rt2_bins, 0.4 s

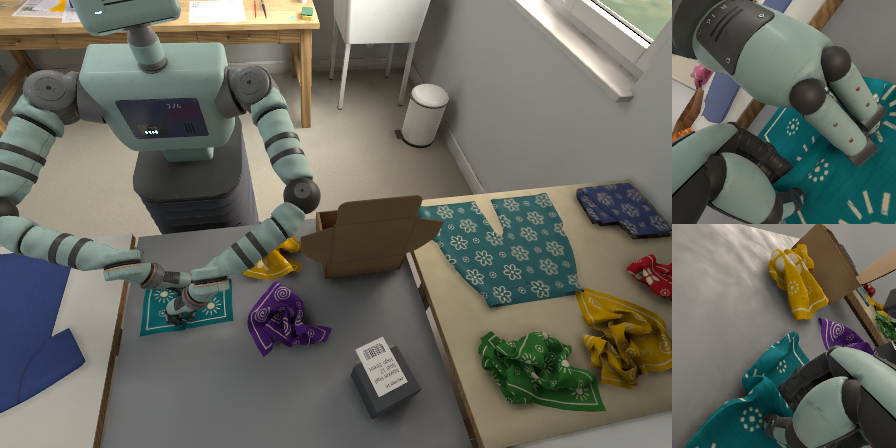R 442 2 792, 10 1 -99, -5 100 0, 3, tips 13 32 103, 17 48 104, 4 47 104. L 513 3 792, 10 0 -99, -5 100 -1, 2, tips 13 -34 102, 17 -47 104, 3 -48 104. Base. Camera 908 277 1704, -58 14 -80, 15 99 6

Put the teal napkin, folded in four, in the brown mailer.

0 128 128 131 128 128 128 236 127 126 129 128 130 129 128 128 128 128 128 131 128 128 128 242 128 132 129 128 126 129 128 128 129 128 128 128
